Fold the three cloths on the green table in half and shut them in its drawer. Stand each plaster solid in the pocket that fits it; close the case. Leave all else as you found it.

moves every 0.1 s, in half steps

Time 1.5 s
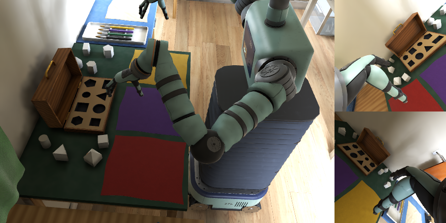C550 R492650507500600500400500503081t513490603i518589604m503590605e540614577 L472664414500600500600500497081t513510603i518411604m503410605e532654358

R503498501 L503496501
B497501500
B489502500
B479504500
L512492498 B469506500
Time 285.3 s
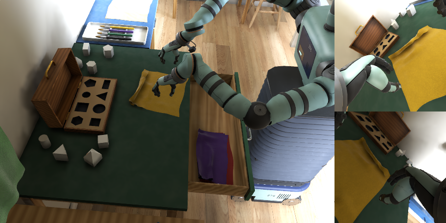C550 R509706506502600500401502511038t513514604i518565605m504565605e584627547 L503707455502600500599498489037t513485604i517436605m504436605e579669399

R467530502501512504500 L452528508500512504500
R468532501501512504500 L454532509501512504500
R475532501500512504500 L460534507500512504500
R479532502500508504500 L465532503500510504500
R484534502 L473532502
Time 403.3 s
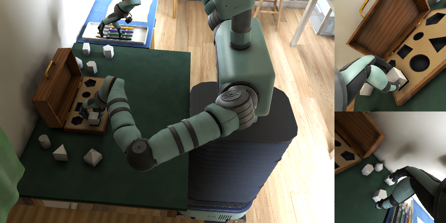C550 R443689528500600500400500505070t513498604i517581605m504580605e525617564 L436714429500600499600500491031t513483604i518440605m503440606e489667358

L502502499
L502504499
L502504499
L504506499
L504508499
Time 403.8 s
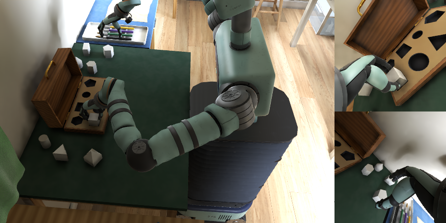C550 R443689528500600500400500505070t513498604i517581605m504580605e525617564 L436715429500600499600500491031t513483604i518440605m503440606e489668358

L502508499
L502508499
L502508499
L502504499
hold
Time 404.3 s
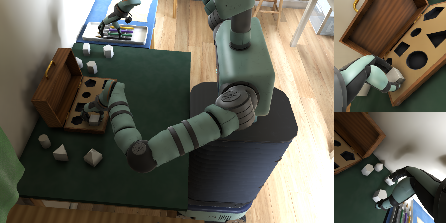C550 R443689528500600500400500505070t513498604i517581605m504580605e525617564 L436718429500600499600500491031t513483604i518440605m503440606e490670359

hold
Lt500493499i500505499m500503499
Lt499500500i500501500m500501500
Lt500501500i500499500m500499500
Lt500501500i500498500m500498500
Lt500502500i500497500m500497500
Lt500502500i500497500m500497500
Lt500508500i500492500m500491500
Li500491500m500491500
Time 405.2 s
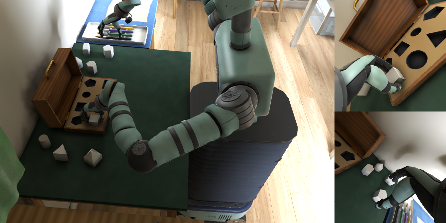C550 R443689528500600500400500505070t513498604i517581605m504580605e525617564 L436718429500600499600500491044t513490604i518433605m503433606e490670359

hold
hold
hold
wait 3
L502484499
L502472499
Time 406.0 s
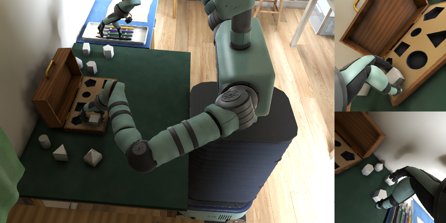C550 R443689528500600500400500505070t513498604i517581605m504580605e525617564 L436717429500600499600500491053t513494604i518428605m503428606e489669358

L502460499500498500500
L500452494500494500500
L491454476501486502500e498468494
L479462457501476502500
L468470439502472499500
